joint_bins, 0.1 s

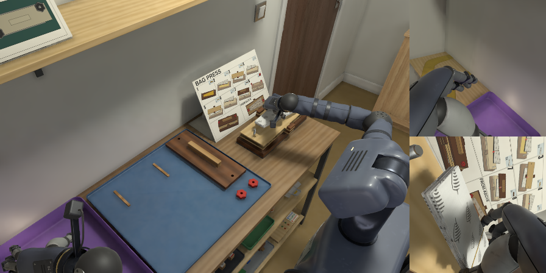R joints 61 79 -63 97 40 -65 19, 547 -581 119, -3 -58 -82, 100 -6 1, 50, tips 16 3 125, 15 90 126, 6 45 63, -10 43 56, -22 42 51. L joints 92 82 -52 111 62 -81 100, 535 447 421, 69 -33 -65, -48 -87 -7, 96, tips 15 12 123, 21 -106 124, 4 -106 125, -13 -107 122, -28 -104 102. Torso joints 624. Camera 66 488 1029, 47 -56 -68, -77 -64 -1

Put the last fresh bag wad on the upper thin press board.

128 128 128 128 128 128 128 94 128 128 128 128 128 128 128 128 128 128 128 128 128 128 128 128 128 128 128 128 128 128 255 128 128 128 128 128 128 128 128 128 128 128 128 128 128 128 128
